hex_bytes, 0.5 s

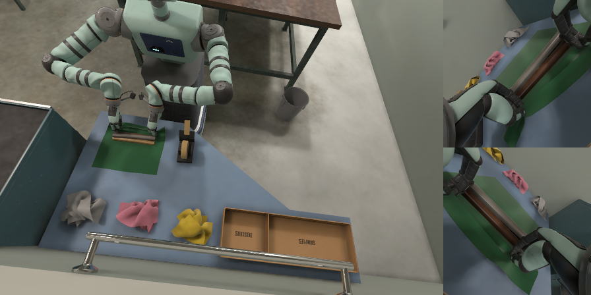R -385 865 504, 0 100 0, -12 0 -99, 0, tips 12 41 100, 18 45 103, 4 48 103. L -223 863 486, 0 100 0, 12 0 99, 0, tips 14 -36 102, 18 -46 104, 4 -44 103. Base. Camera 875, 10 90 43, 99 -11 0

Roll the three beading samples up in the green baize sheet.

7FB7EA7CB800800800FFF80180C7FD8017EF7FD7FF7F18008078147CF800800800FFF800800800800800800800800800800800800
